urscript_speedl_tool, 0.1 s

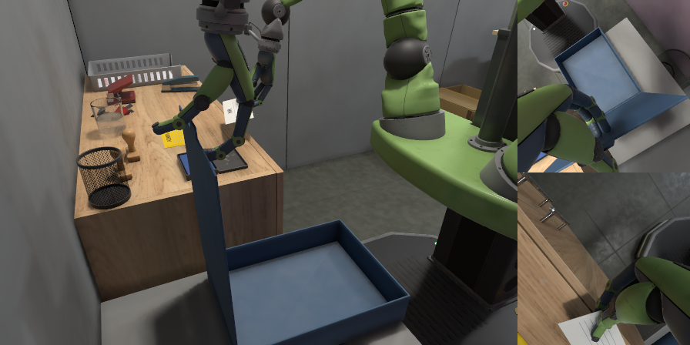R -55 335 980, -60 59 -54, 44 81 39, 0, tips 14 33 146, 23 48 144, 6 48 144. L -106 210 455, -65 72 -24, -68 -69 -24, 62, tips 16 -2 145, 23 -79 144, 6 -79 144. Camera 610, -1 51 86, 100 2 0

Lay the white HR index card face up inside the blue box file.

speedl(in_tool([-0.114, -0.053, 0.057, -0.14, -0.45, -0.34]), a=5) # right
rq_move(255) # right
set_thumb([0.000, 0.000, 0.000]) # right
set_index([0.000, 0.000, 0.000]) # right
set_middle([0.000, 0.000, 0.000]) # right
speedl(in_tool([0.000, 0.000, 0.000, 0.00, 0.00, 0.00]), a=5) # left
rq_move(122) # left
set_thumb([0.000, 0.000, 0.000]) # left
set_index([0.000, 0.000, 0.000]) # left
set_middle([0.000, 0.000, 0.000]) # left
